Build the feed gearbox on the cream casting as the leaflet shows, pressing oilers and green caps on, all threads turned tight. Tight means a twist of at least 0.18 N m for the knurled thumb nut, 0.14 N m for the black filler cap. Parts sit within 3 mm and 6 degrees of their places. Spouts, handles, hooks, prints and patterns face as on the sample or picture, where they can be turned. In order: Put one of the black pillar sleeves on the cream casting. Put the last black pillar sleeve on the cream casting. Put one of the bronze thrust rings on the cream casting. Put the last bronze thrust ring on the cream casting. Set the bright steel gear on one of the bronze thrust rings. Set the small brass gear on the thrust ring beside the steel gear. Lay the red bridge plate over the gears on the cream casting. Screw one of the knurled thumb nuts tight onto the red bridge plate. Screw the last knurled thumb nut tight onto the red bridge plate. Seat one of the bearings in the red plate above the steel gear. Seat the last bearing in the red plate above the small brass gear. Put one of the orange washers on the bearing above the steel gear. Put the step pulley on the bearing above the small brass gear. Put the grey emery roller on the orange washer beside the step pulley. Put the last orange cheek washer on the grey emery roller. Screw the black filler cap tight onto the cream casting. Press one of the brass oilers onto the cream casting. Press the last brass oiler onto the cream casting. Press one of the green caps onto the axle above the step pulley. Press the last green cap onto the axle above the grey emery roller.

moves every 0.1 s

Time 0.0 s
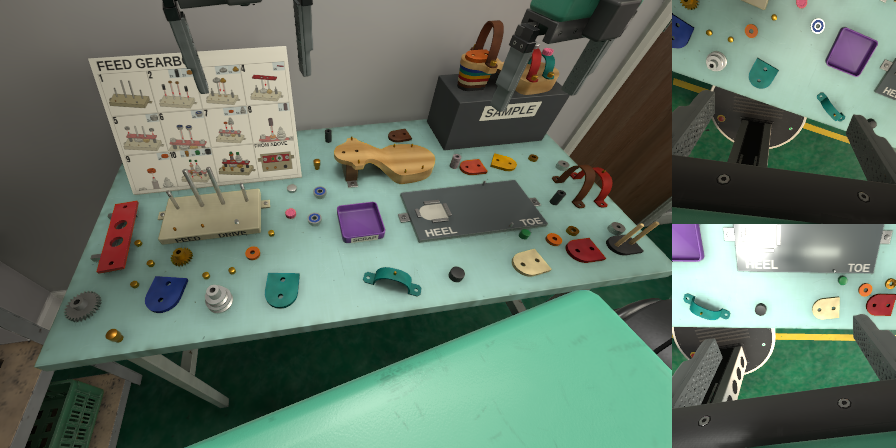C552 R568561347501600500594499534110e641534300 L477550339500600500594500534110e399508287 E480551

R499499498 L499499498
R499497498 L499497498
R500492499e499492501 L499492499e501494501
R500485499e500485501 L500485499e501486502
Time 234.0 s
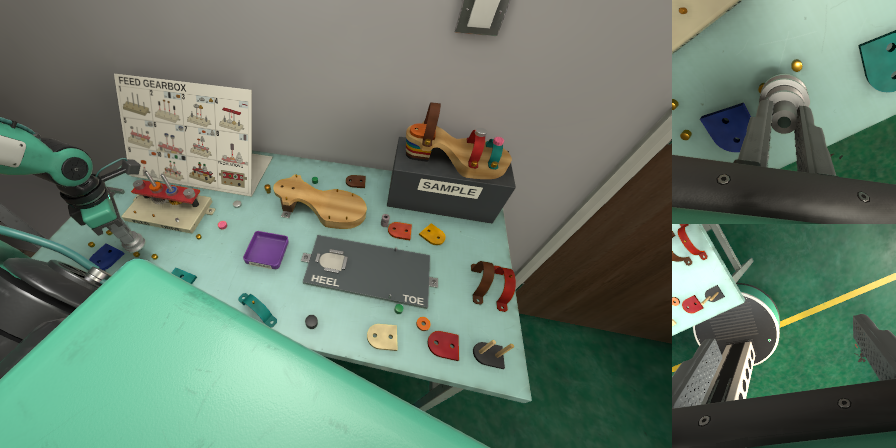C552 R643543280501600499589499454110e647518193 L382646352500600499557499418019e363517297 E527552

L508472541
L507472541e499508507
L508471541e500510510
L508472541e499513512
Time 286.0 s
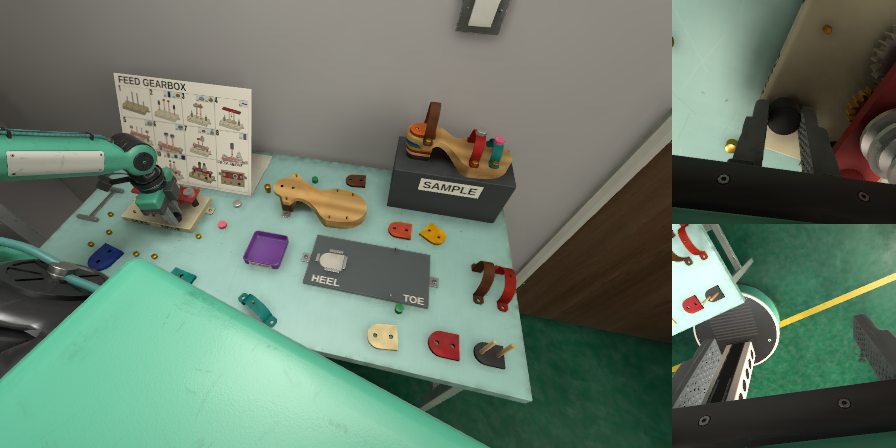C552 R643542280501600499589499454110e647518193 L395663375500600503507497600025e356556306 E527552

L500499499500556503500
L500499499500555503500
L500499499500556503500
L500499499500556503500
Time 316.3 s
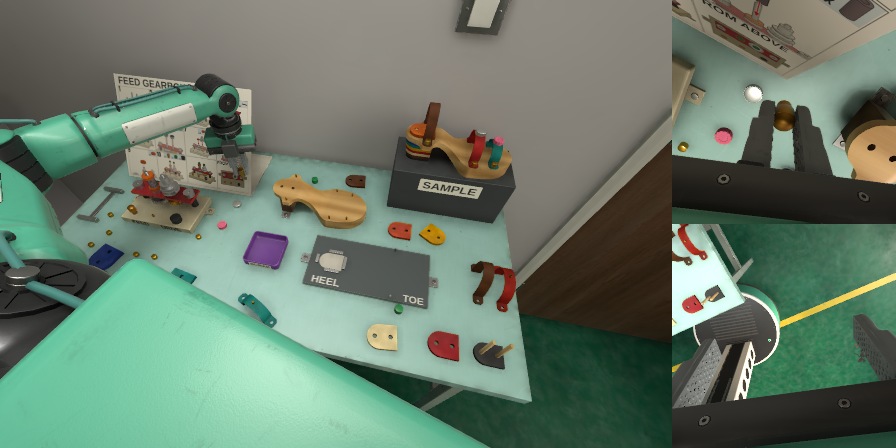C552 R642542280501600499589499454110e647518193 L434645400500600501599500512016e374578329 E527552

L450484480499504500500
L449486480500504500500
L450487480500503500500
L449487480500503500500
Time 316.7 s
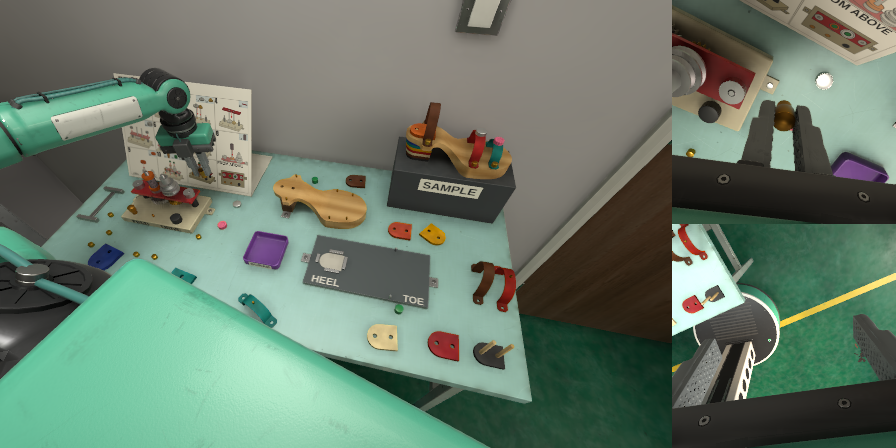C552 R643542280501600499589499454110e647518193 L413639392500600500600500507016e362566316 E527552

L450488479500504500500
L448490479500504500500
L449496480499503500500
L452509481499503500500
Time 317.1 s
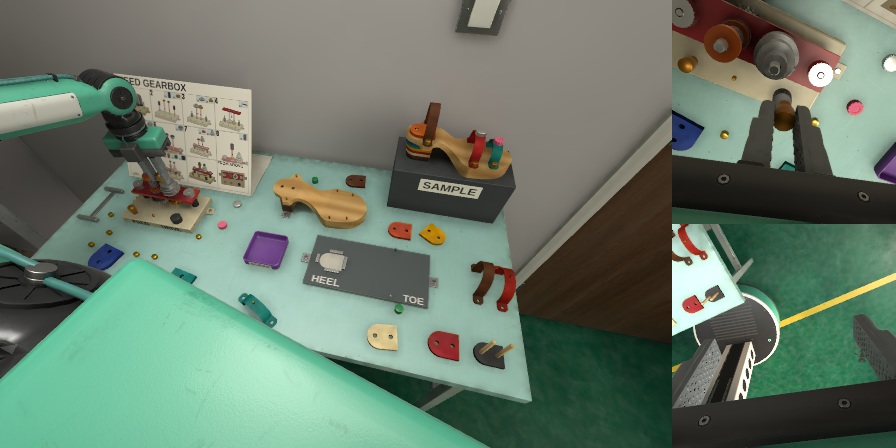C552 R643542280501600499589499454110e647518193 L390635384500600500600500501016e355552302 E527552

L459523483500503500500
L472535489
L484540494
L495533497
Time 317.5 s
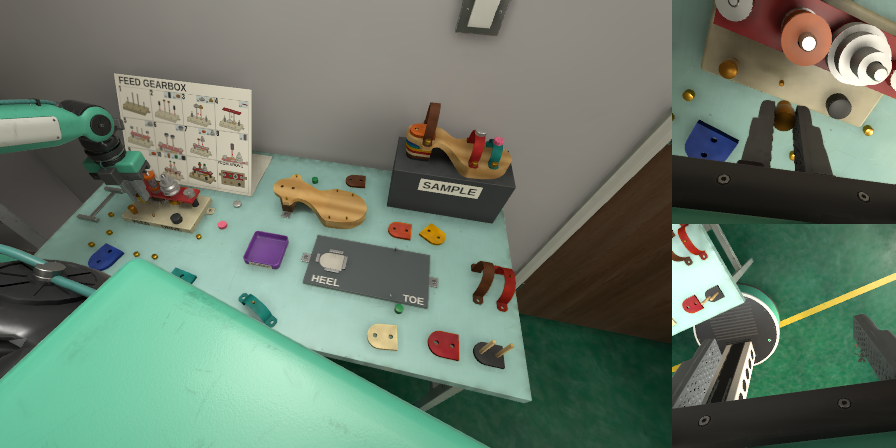C552 R643542280501600499589499454110e647518194 L378649379501600499600499499016e354550301 E527552

L499523498
L500511498
L500502498
hold
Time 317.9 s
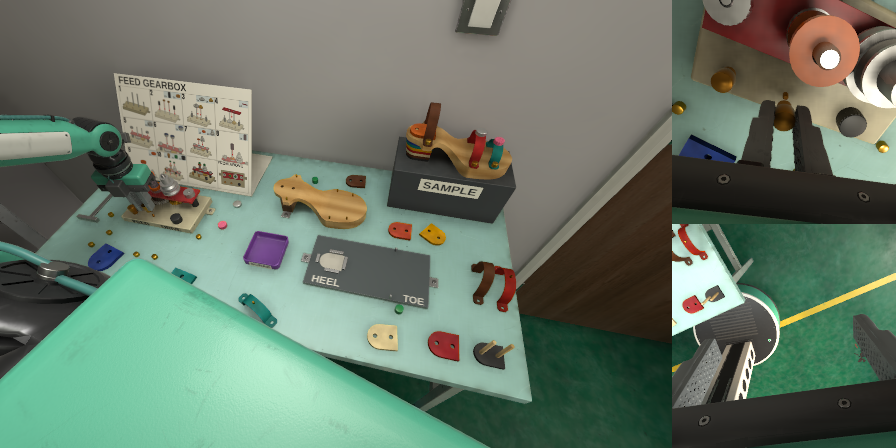C552 R643542280501600499589499454110e647518193 L377656379500600499600500499016e355552302 E527552

hold
hold
hold
L501499499
hold
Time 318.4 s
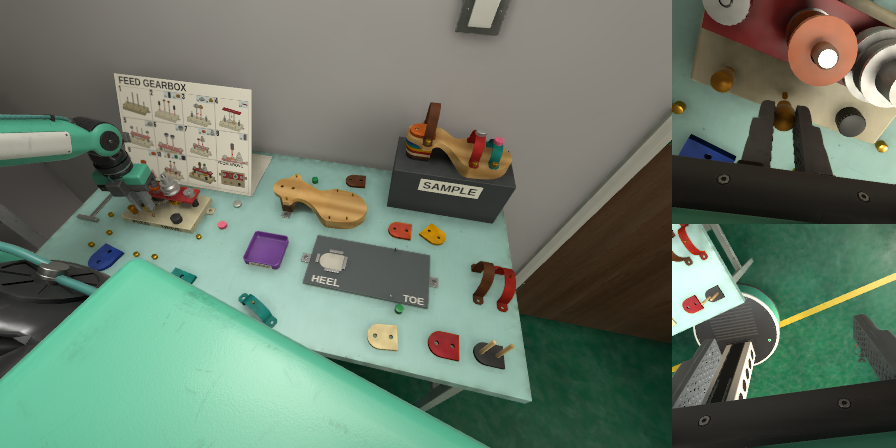C552 R643542280501600499589499454110e647518193 L377656379500600499600500499016e355552302 E527552

L501499499
hold
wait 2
L500505499
L500511500
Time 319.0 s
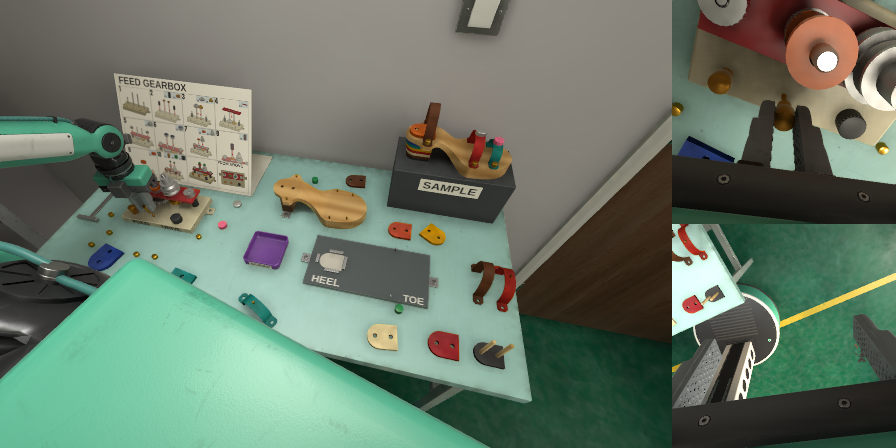C552 R643542280501600499589499454110e647518193 L378658379500600499600500499016e355552303 E527552

L500511500
L500508499
L500507499
L501507499
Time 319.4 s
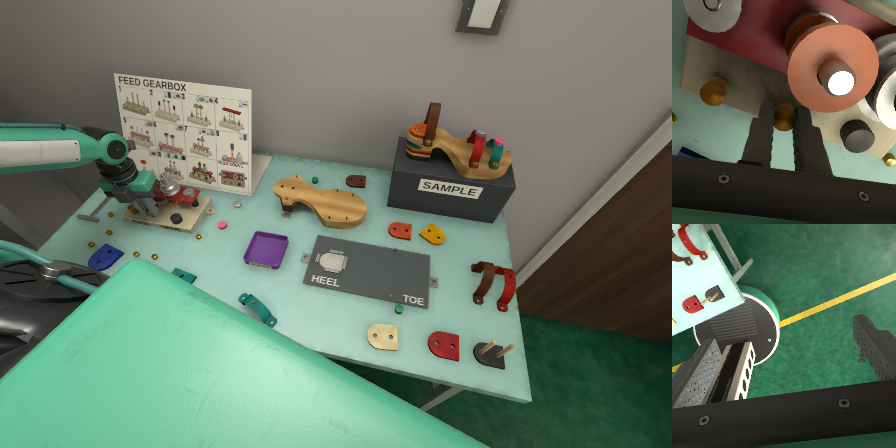C552 R643542280501600499589499454110e647518193 L377662379500600499600500499016e356555305 E527552

L501509499
L500513499500501500500
L500519499
L500523499
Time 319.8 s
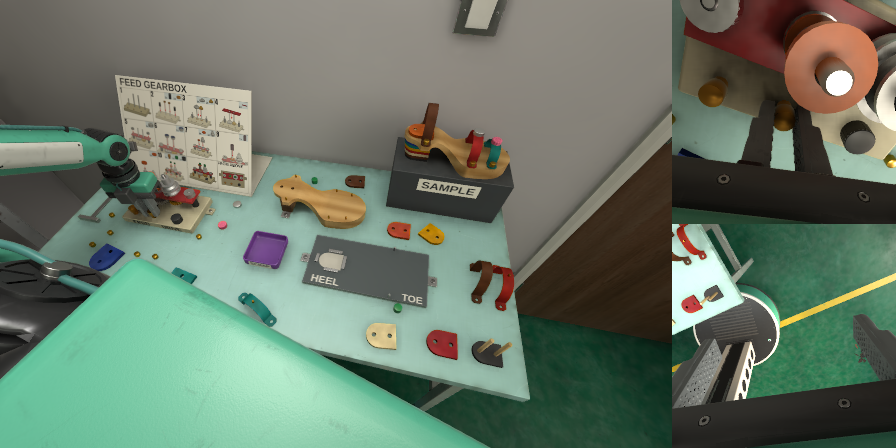C552 R643543280500600499589499454110e646518195 L376662381500600500600500498016e355556307 E527552

L500525499
hold
hold
L500517499
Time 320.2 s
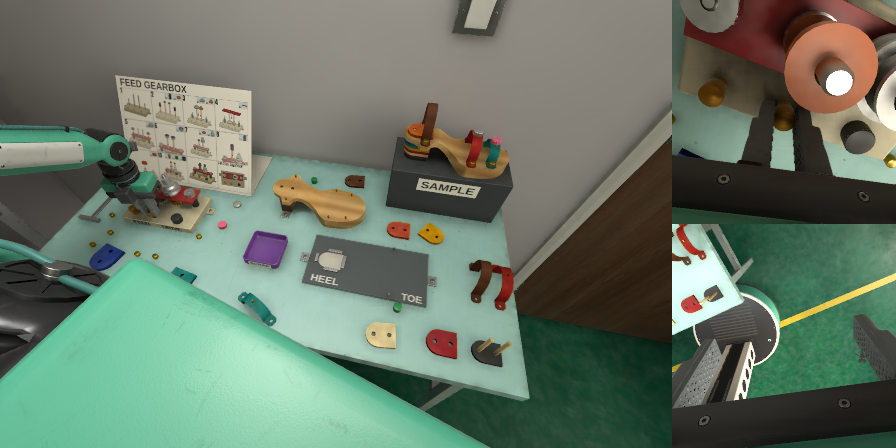C552 R642543281500600499589499454110e646518196 L376662381500600500600500498016e355556308 E527552

L500510499
L500505499
L500500499
L500498499
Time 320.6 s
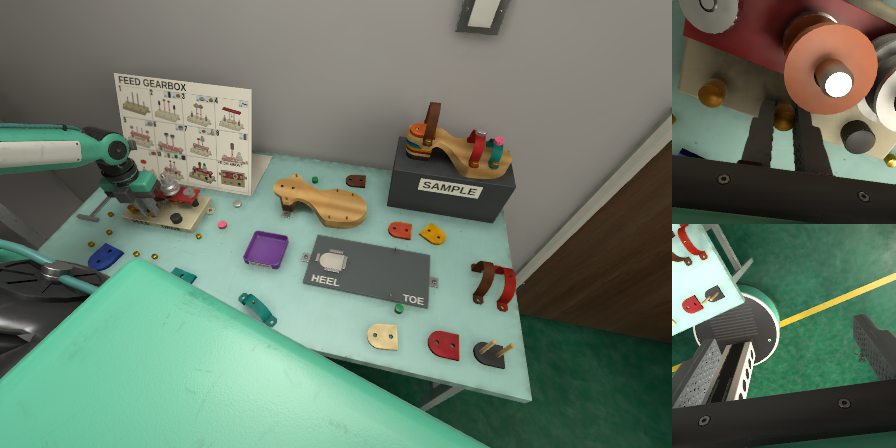C552 R643542280501600499589499454110e647518194 L377662379500600499600500498016e356555305 E527552

L500497499
L500496499
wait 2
L500496499500500500511
hold
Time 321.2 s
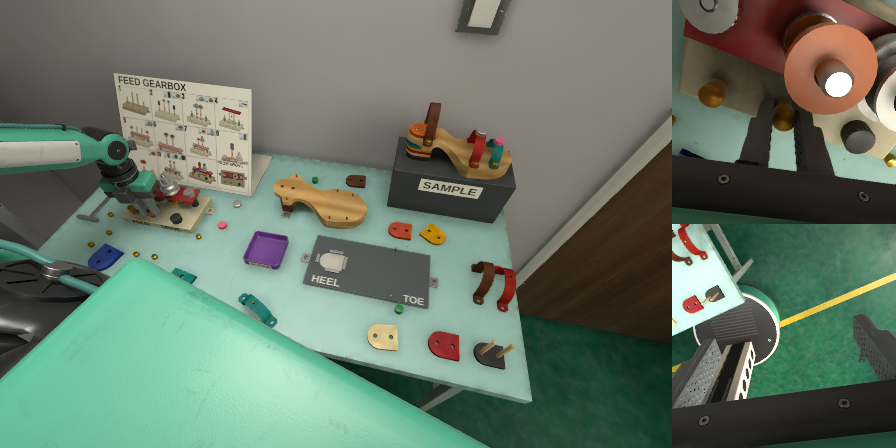C552 R643542280501600499589499454110e647518193 L377662379500600500600500498027e356554304 E527552

hold
hold
L501493499
L501479499
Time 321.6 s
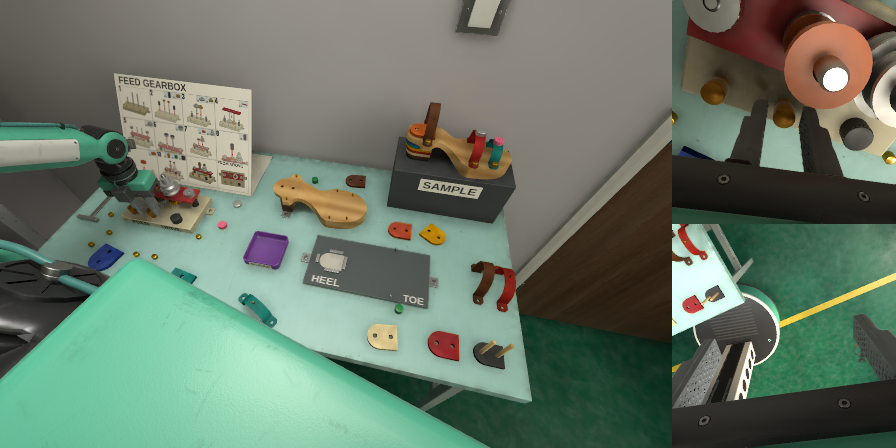C552 R643542280501600499589499454110e647518193 L378660379500600499600500498027e355554304 E527552

L503465500e496492490
L508455501
L518455505500500500518
L529462509
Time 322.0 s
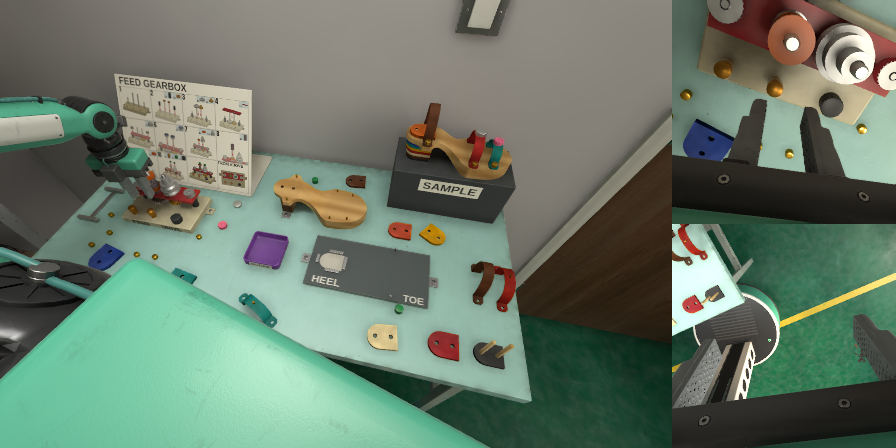C552 R643543280501600499589499454110e647518193 L381643381500600500600500498040e354550300 E527552

L539472513
L544483515
L547492516
L549498516
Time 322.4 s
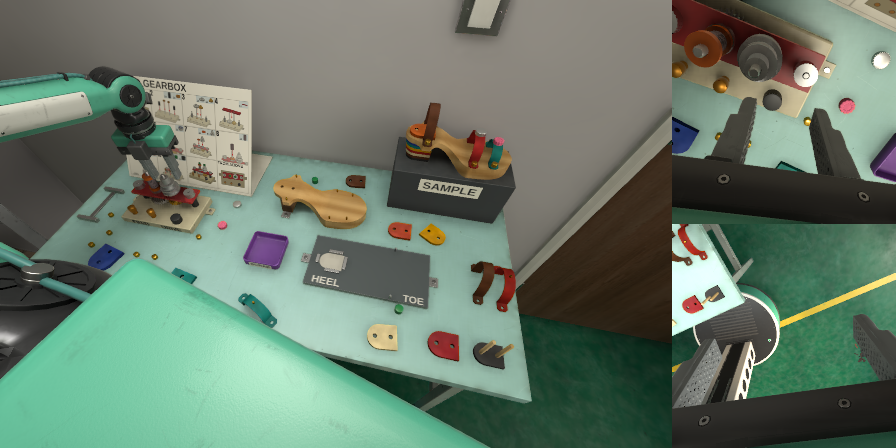C552 R643543280501600499589499454110e647518193 L400635387500600499600500498045e357557307 E527552

L549501516
L549501517
L549501517
L549501516
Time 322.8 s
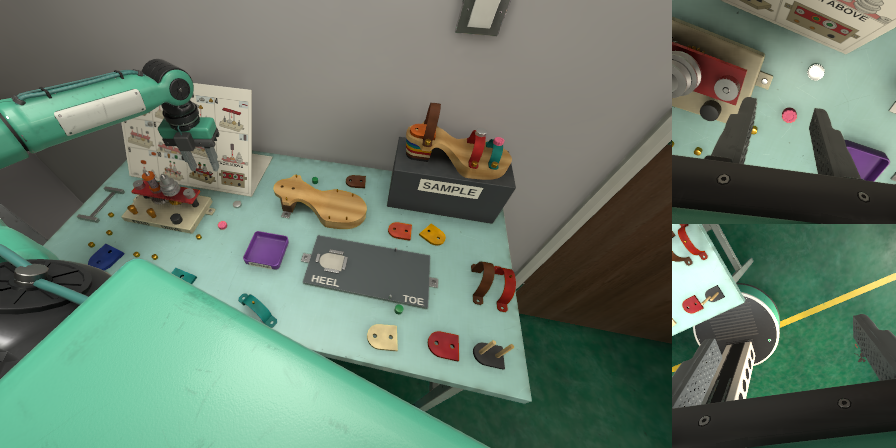C552 R643543280501600499589499454110e647518193 L421636395500600499600500498045e365570321 E527552

L549501516
L549501516e532521531
L549500516e535518531
L549500517e537517529
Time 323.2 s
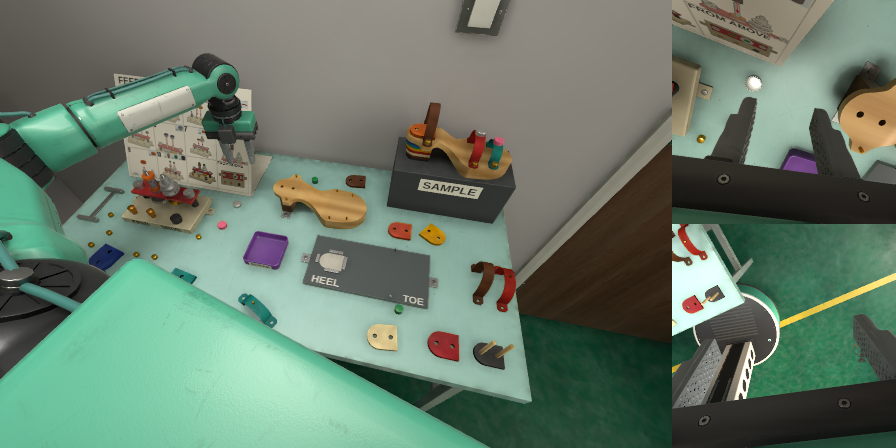C552 R643543280501600499589499454110e647518193 L439636401500600499600500498045e379579334 E527552

L549501516
L548501516501500500500
L548503516
L548506516
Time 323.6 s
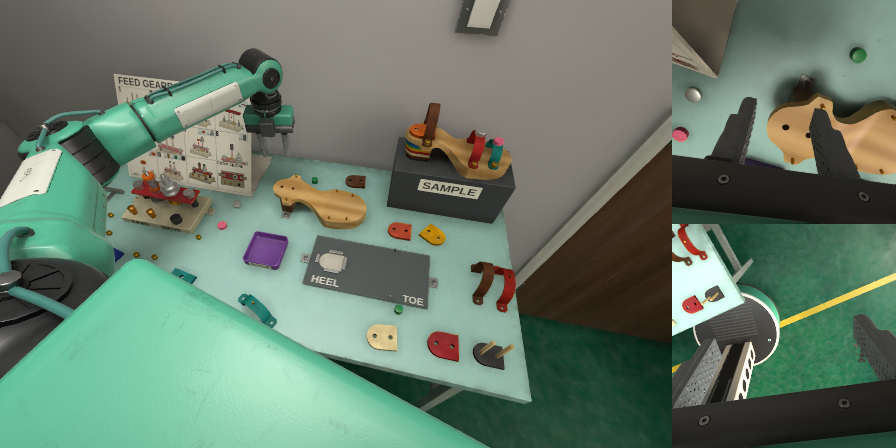C552 R642543280501600499589499454110e647518193 L463637410500600500600500498045e396586345 E527552

L546513516
L542522514
L533529511
L520534506
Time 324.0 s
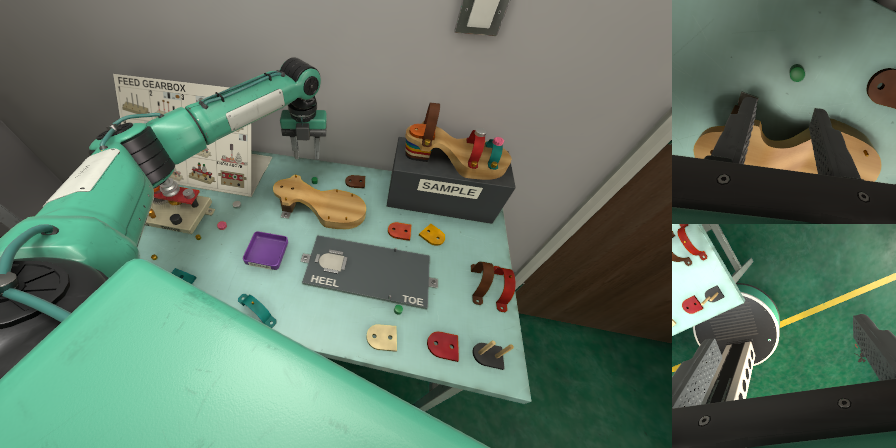C552 R642543280501600499589499454110e646518193 L481646416500600499600500498045e413592351 E527552

L509533502e515511501
L502526500
L499515500
L499506499
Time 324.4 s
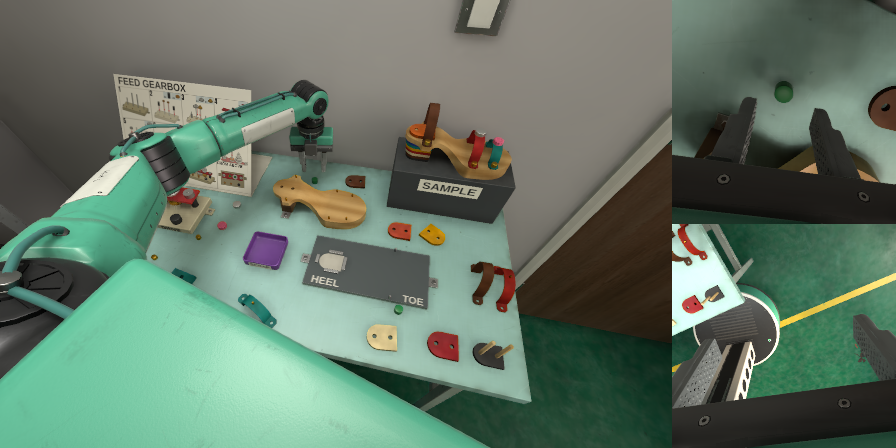C552 R642543279501600499589499454110e647518192 L484657417500600500600500498045e417596351 E527552

hold
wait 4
L499499499
hold
hold
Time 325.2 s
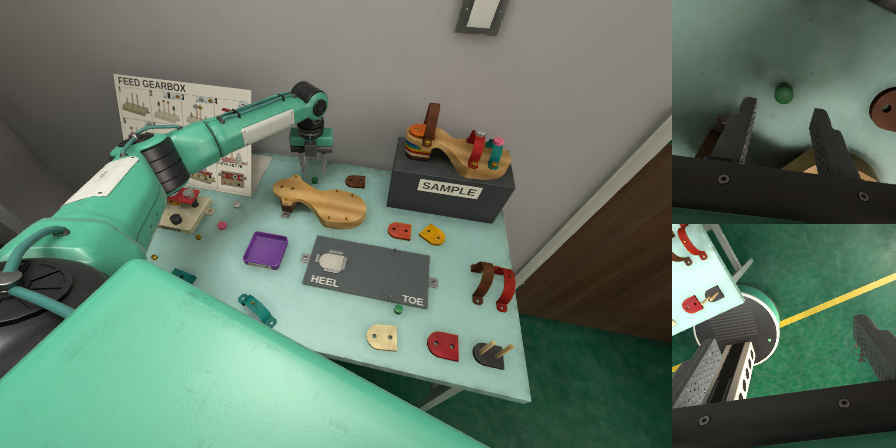C552 R642543280501600499589499454110e647518193 L484658417500600500600500498045e417596351 E527552

L499507499500500500485
L499515499
L499518499
L499517500
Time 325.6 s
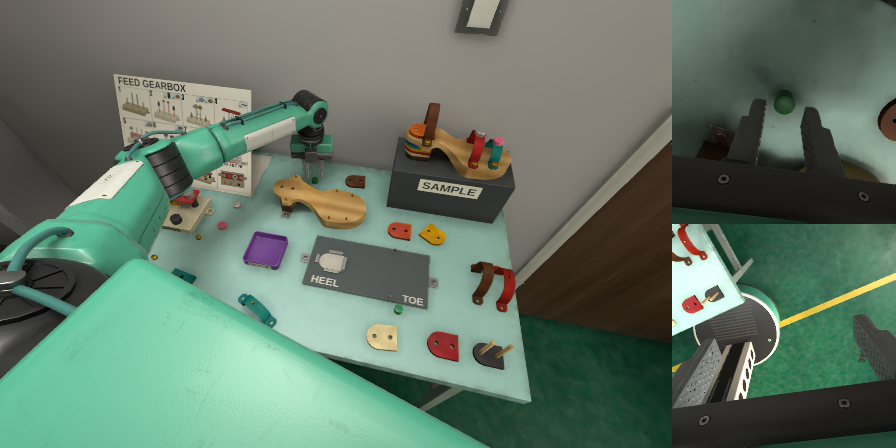C552 R642543280501600499589499454110e647518193 L484664417500600500600500498030e418598350 E527552

L499515499
L499512499
L499507499
hold
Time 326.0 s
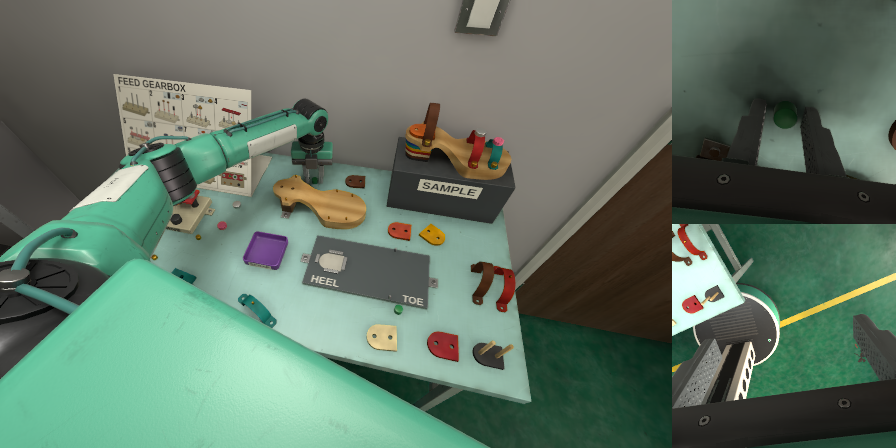C552 R642543280501600499589499454110e647518193 L483669417500600500600500498030e419600350 E527552

hold
L500498499500500500470
hold
hold
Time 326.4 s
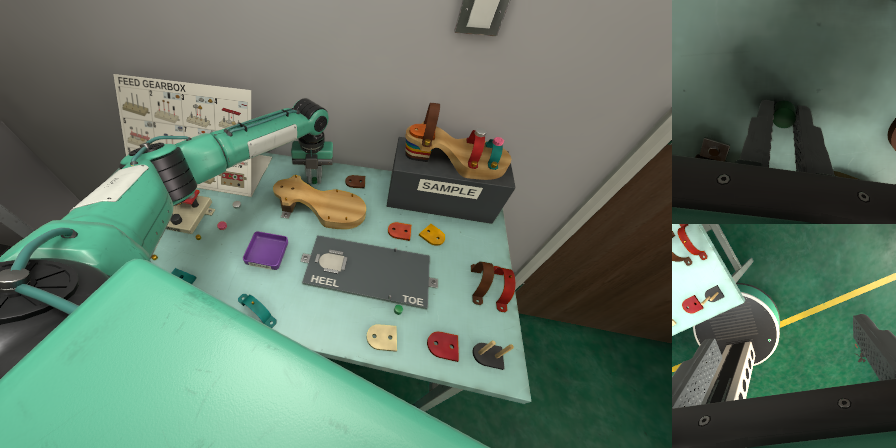C552 R642543280501600499589499454110e647518193 L484669417500600500600500498017e419600350 E527552

hold
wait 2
L499486499
L497471499
L491459497
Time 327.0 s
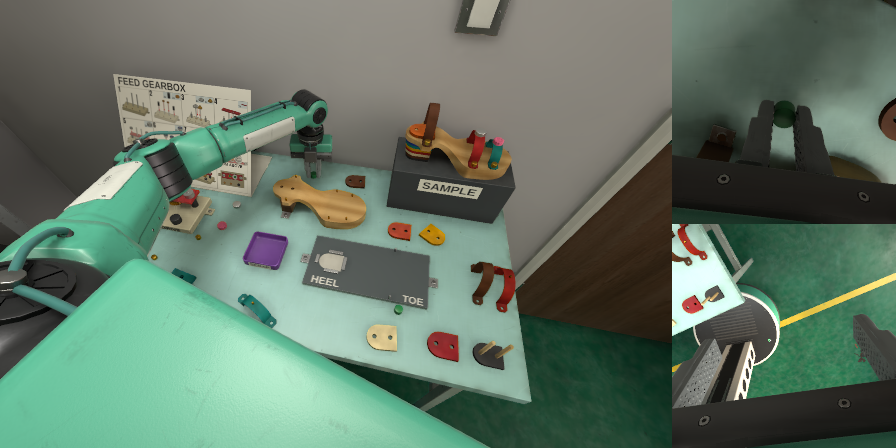C552 R642543279501600499589499454110e646518192 L483661416500600500600500498017e418598350 E527552

L483455495e480481501
L474458493e474480498
L466463491
L459472488
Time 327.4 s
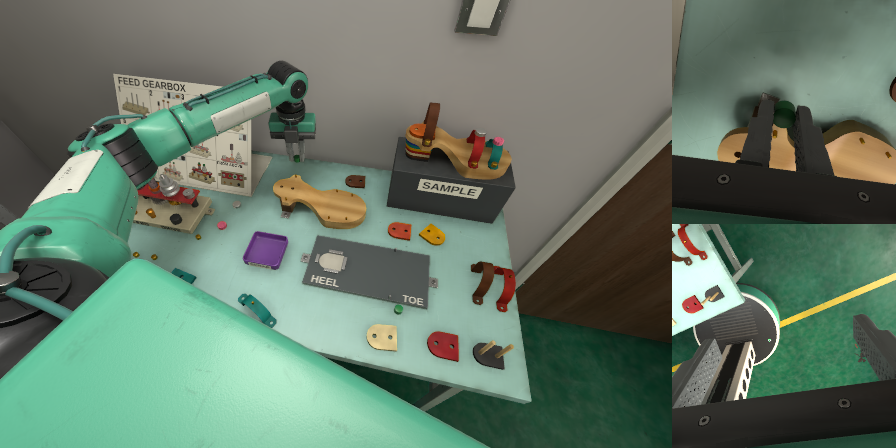C552 R642543280501600499589499454110e647518193 L471644414500600500600500498017e406590349 E527552

L455480487
L452486486
L451488487
L451490486
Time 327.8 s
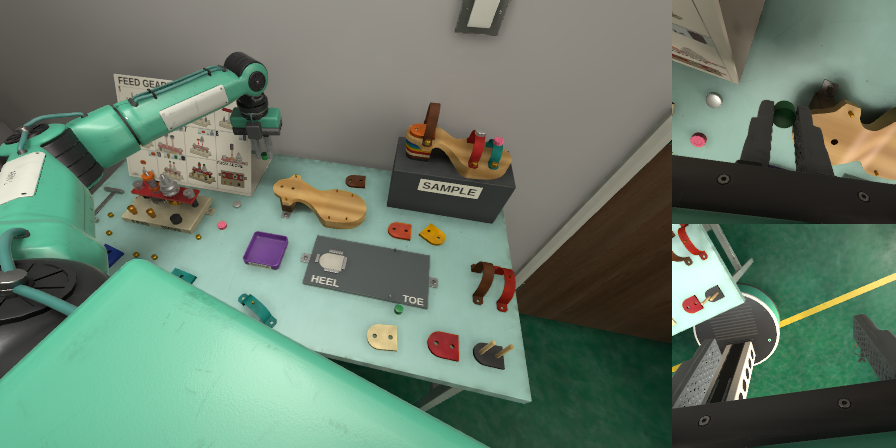C552 R642543280501600499589499454110e647518193 L450638408500600500600500498017e389584340 E527552

L452490486
L452491486
L451490486
L451490486
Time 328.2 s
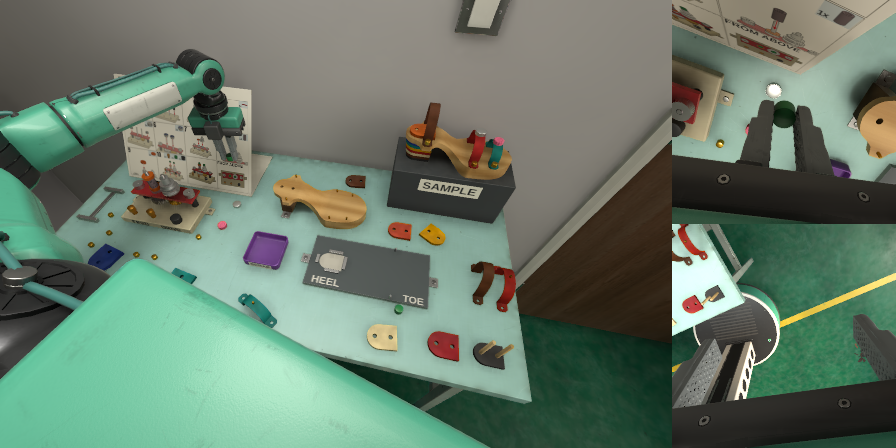C552 R642543280501600499589499454110e647518193 L432635403500600500600500498017e374577329 E527552

L451490486
L451490487
L451490486
L452491486
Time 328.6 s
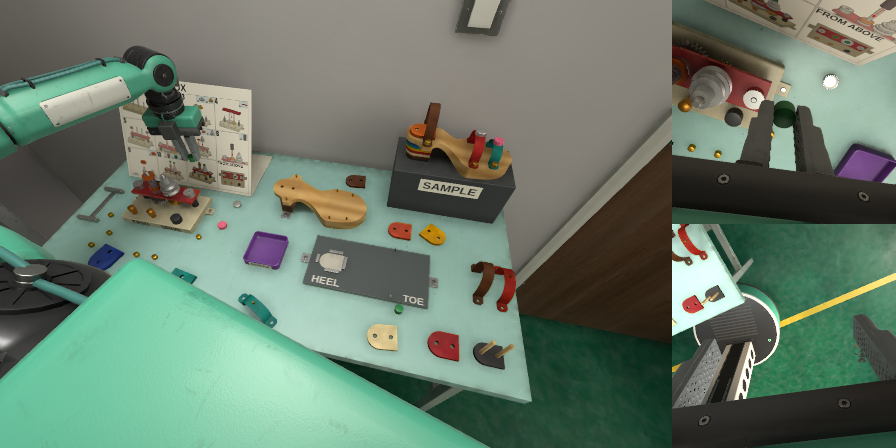C552 R643543280501600499589499454110e647518193 L408630397500600500600500498017e363567318 E527552

L452493486
L455496487
L462501489
L477508493
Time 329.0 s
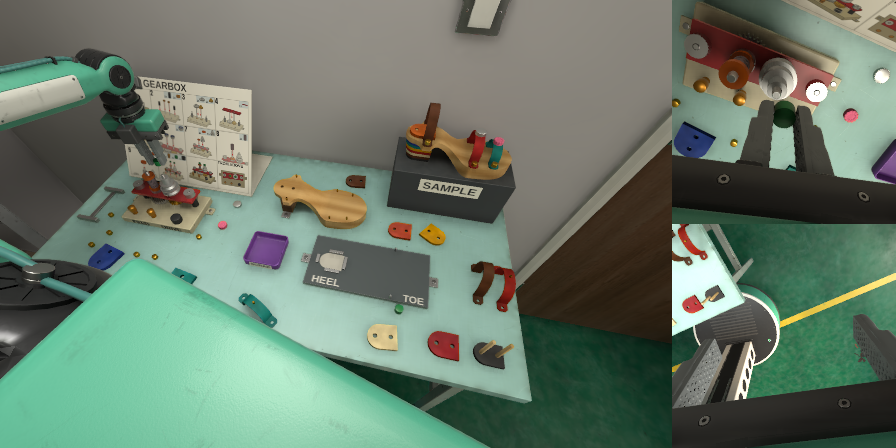C552 R643543280501600499589499454110e647518193 L390630393500600500600500498017e357557308 E527552

L492513497
L499509499
hold
hold
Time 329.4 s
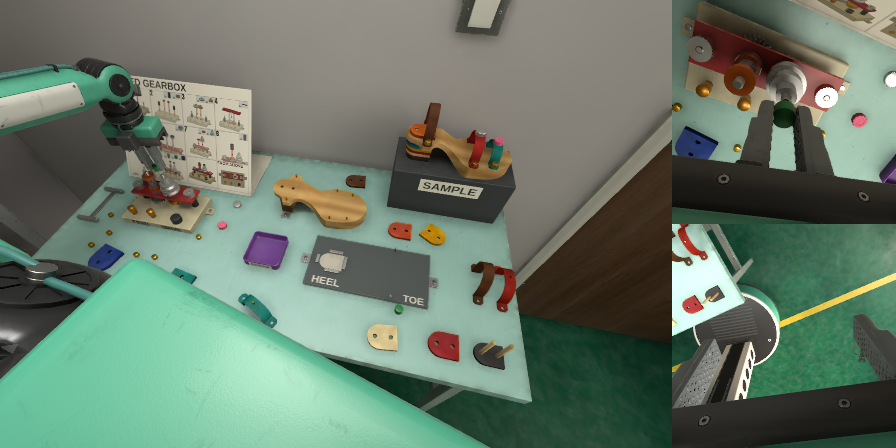C552 R643543280501600499589499454110e647518193 L389634392500600500600500498017e357557307 E527552

hold
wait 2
L501499499
hold
L501499498
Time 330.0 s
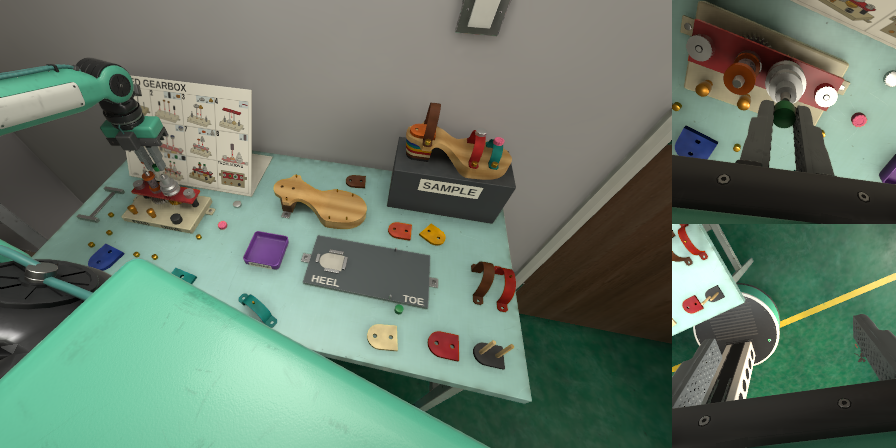C552 R643543280501600499589499454110e647518193 L389634392500600500600500498017e357557307 E527552

hold
hold
L500505499
L500510499
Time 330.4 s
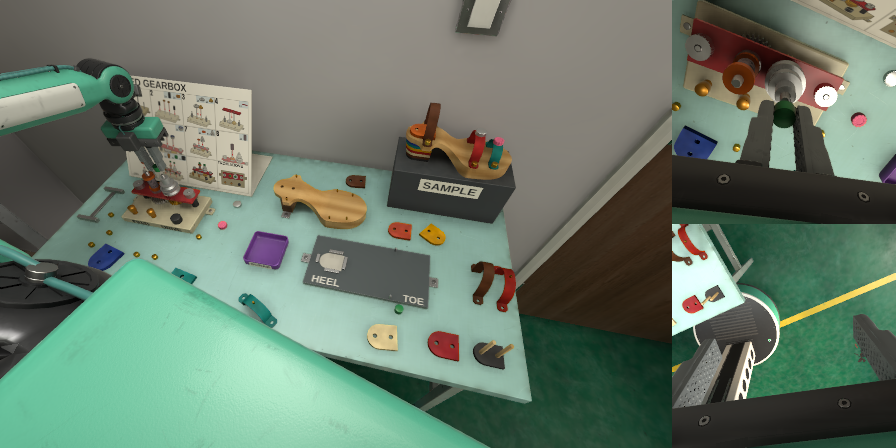C552 R643543280501600499589499454110e647518193 L390634392500600500600500498017e357557307 E527552

L501510499
L500507499
L500506499
L500506499
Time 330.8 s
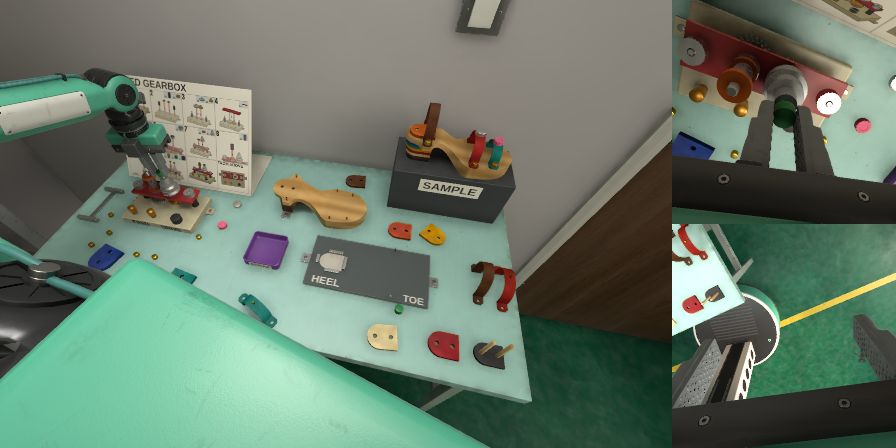C552 R643543280501600499589499454110e647518193 L390638392500600499600500498017e357558308 E527552

L500507499
L500508499
L500511499
L500516499
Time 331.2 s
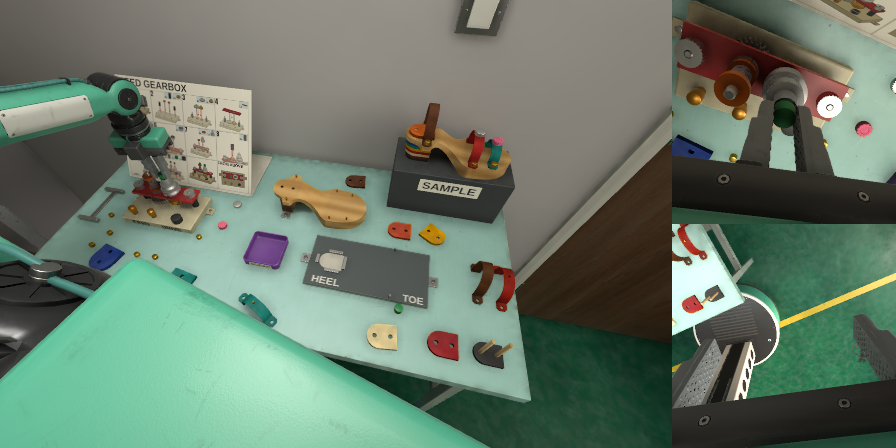C552 R643543280501600499589499454110e647518194 L389640393500600500600500498017e357559309 E527552

L500521499
L500525499
L500526499
hold
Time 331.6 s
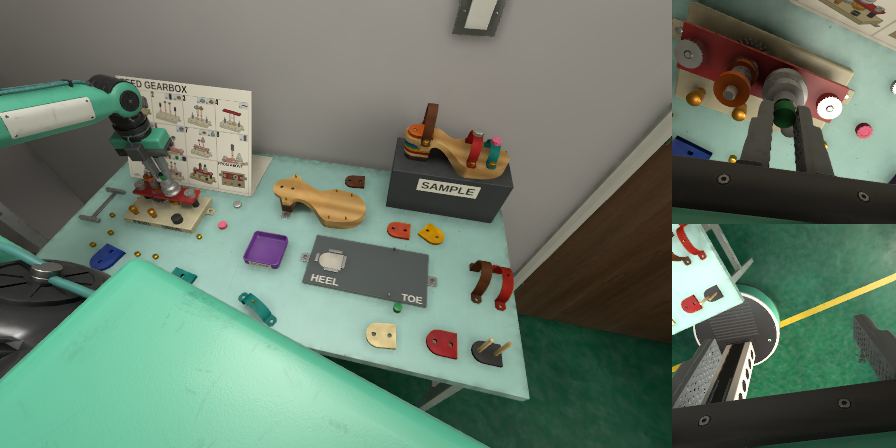C552 R643543281500600499589499454110e646518196 L389641394499600501600501498017e357559311 E527552

hold
L500517499
L500510499
L500505499
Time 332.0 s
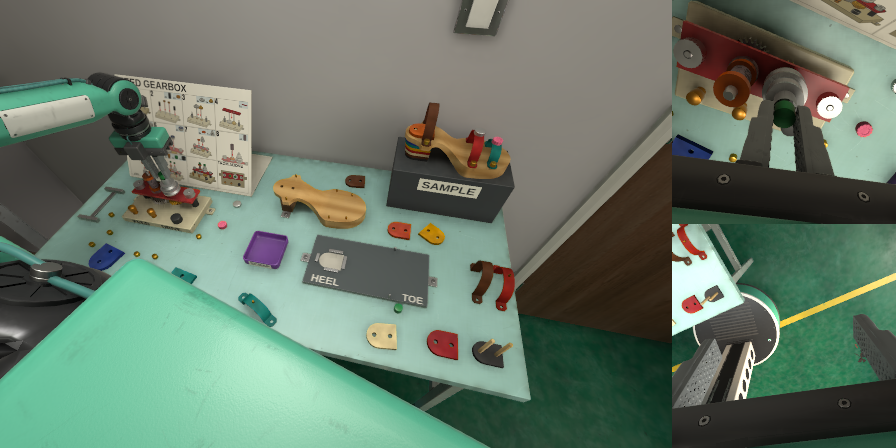C552 R642543281501600499589499454110e646518195 L389640393499600500600501498017e357559310 E527552

L500500499
L500498499
L500497499
L500496499
hold
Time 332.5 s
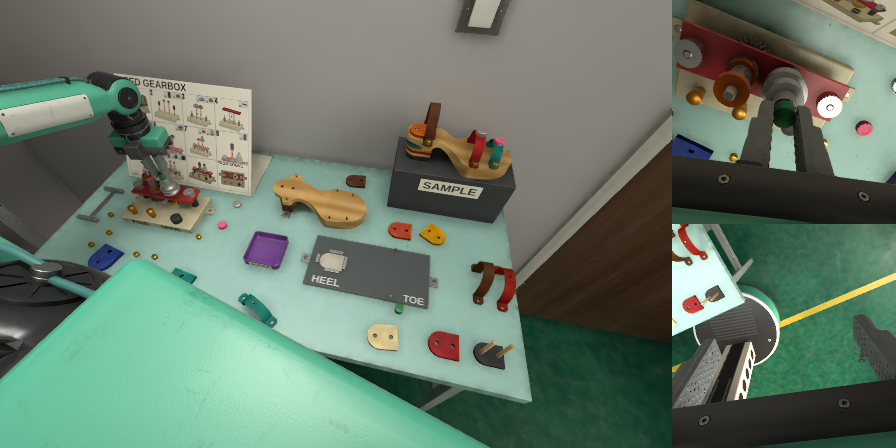C552 R643542280501600499589499454110e647518193 L390640392500600499600500498017e357558308 E527552

hold
L500496499500500499510
hold
hold
hold
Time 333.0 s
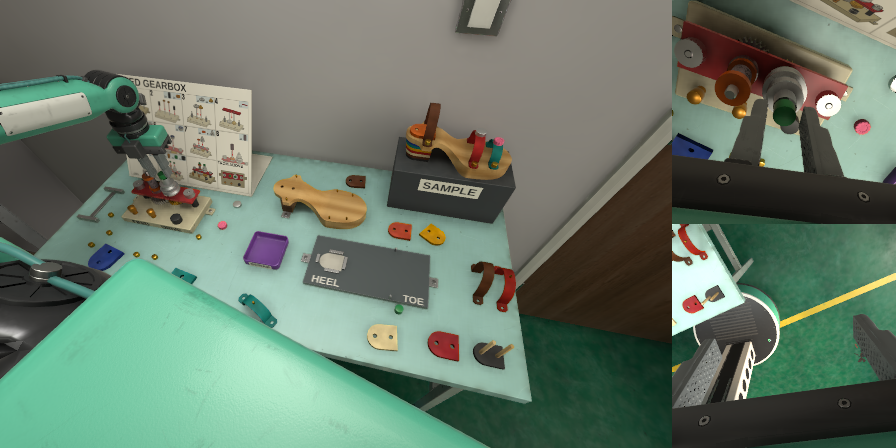C552 R643543280501600499589499454110e647518193 L390639392500600499600499498027e357558308 E527552

L503495497
L509485494
L521483488501501500517
L536490480
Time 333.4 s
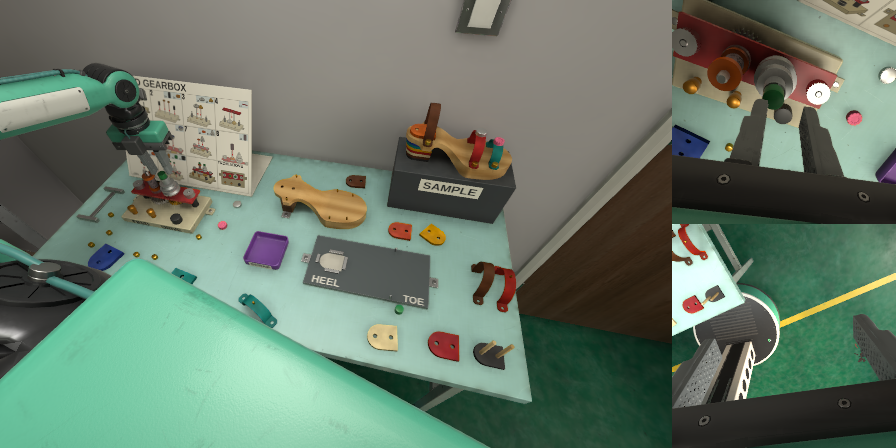C552 R643543280501600499589499454110e647518193 L394635390500600500600500497034e357556307 E527552

L545498475500501500500
L547503474499502500500
L548505474500502500500
L548506474500502500500
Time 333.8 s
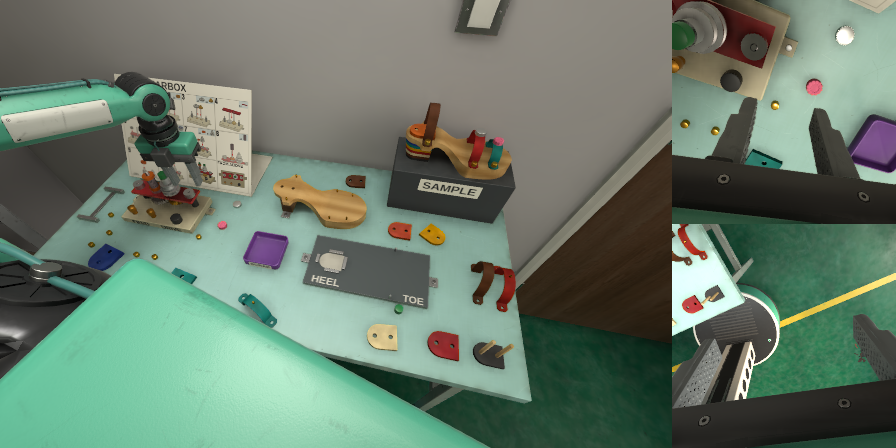C552 R643543280501600499589499454110e647518193 L414635379500600500600500495044e357558308 E527552

L548506473
L547505473500501500500
L547505474500502499500
L547506474e513520520
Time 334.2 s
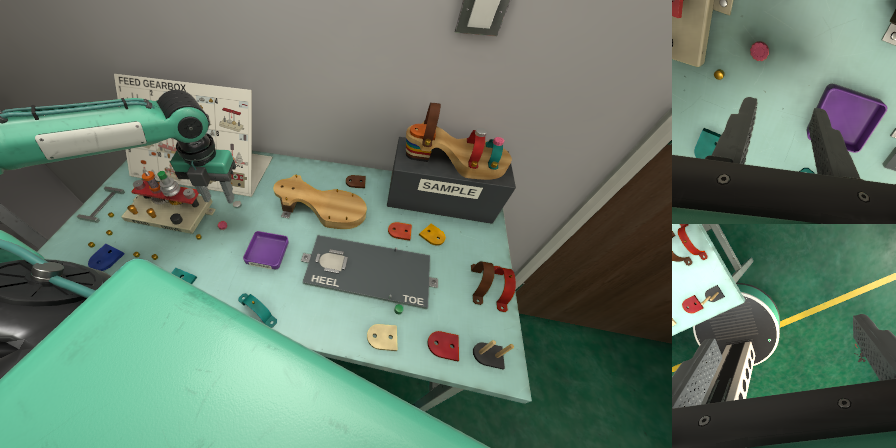C552 R643543280501600499589499454110e647518193 L434638368500600500600500493044e360565314 E527552

L547506474500502500500
L547505475500502500500
L547506474
L547505474500502500500
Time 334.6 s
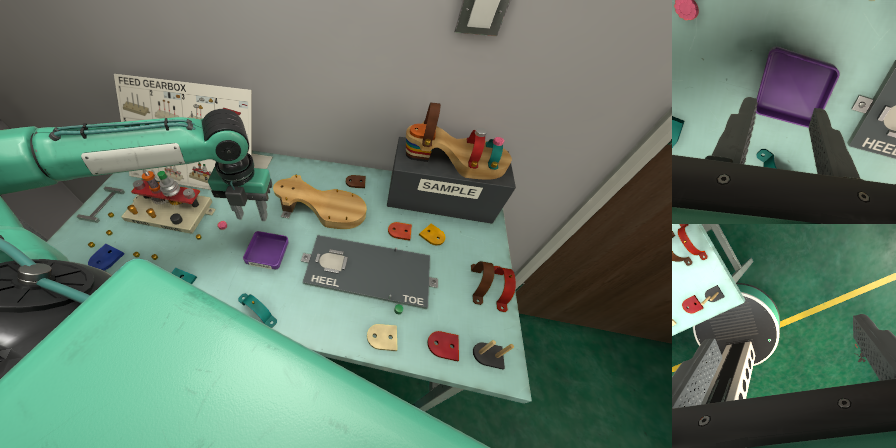C552 R643543280501600499589499454110e647518193 L455641357500600500600500491044e368575324 E527552

L547505474500502500500
L547506474500502499500e534529526
L547506474e539527526
L547505474500502500500
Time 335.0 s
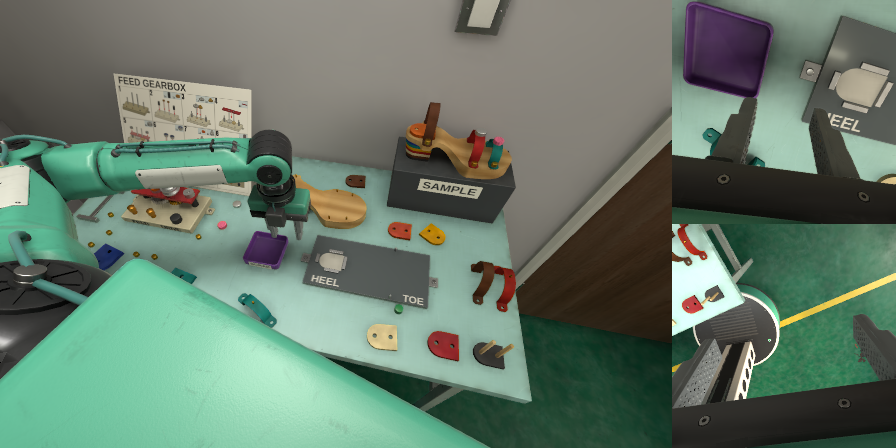C552 R643543280501600499589499454110e647518193 L475643346500600501599500488044e382587335 E527552

L547505474
L546506475500501500500
L546506475500502499500
L547506474
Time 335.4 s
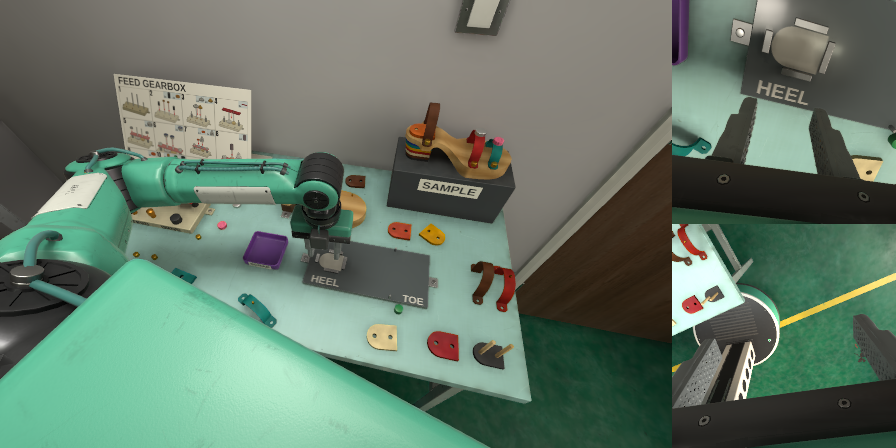C552 R642543280501600499589499454110e647518193 L496646335500600501599500486044e403600343 E527552

L547505474500502500500
L546505474e555519510
L547506474500502499500e556517506
L546508474e554516501
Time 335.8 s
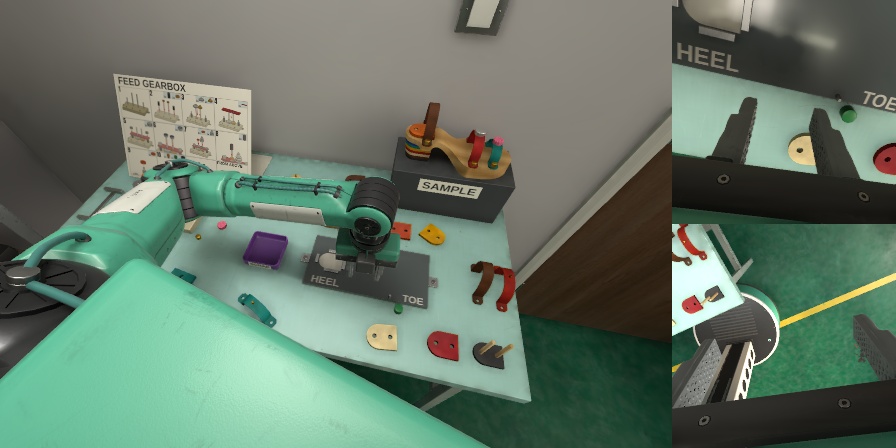C552 R642543280501600499589499454110e646518193 L516649324500600500599500483044e427609348 E527552

L543509476500502500500
L538511479
L528514484
L513517492
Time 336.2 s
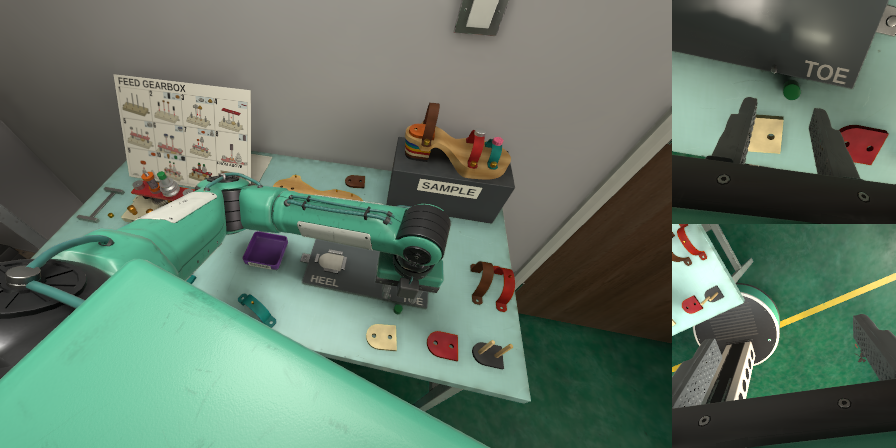C552 R642543280501600499589499454110e646518193 L533654316499600500598501482044e446616346 E527552

L503514497
L499506499
hold
hold
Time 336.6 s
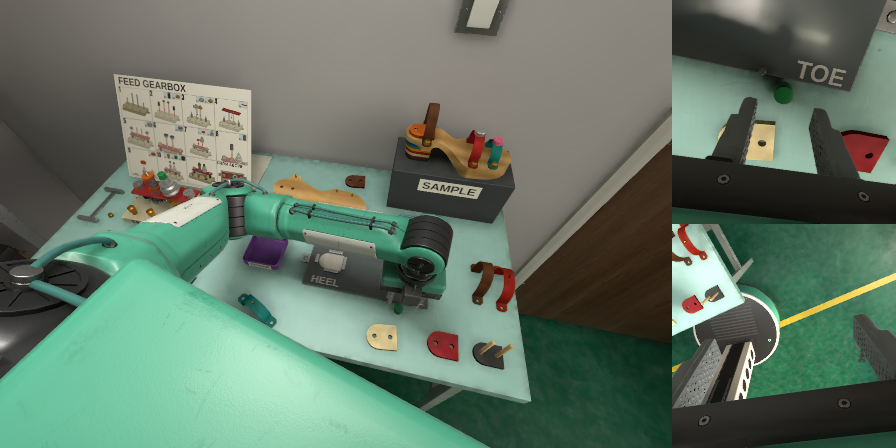C552 R642543280501600499589499454110e646518193 L534658315500600500598500482044e447617344 E527552

hold
hold
L498500500
L497500501
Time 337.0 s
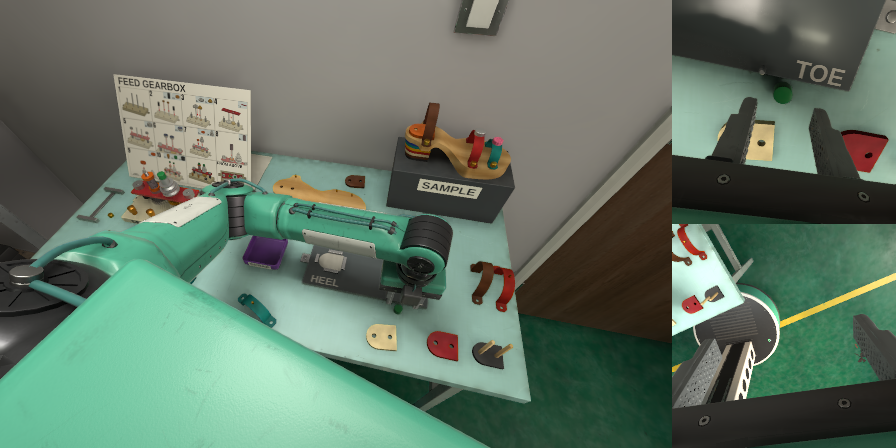C552 R642543280501600499589499454110e646518193 L534658315500600500598500482044e447617344 E527552

hold
hold
hold
L499507499500500499485
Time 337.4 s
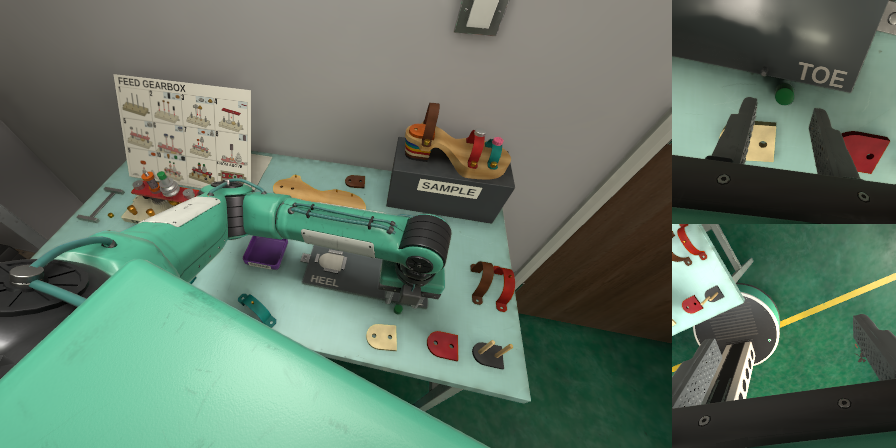C552 R642543280501600499589499454110e646518193 L534658315500600500598500481044e446617344 E527552

L499514499
L498518499
L498517500
L498515500
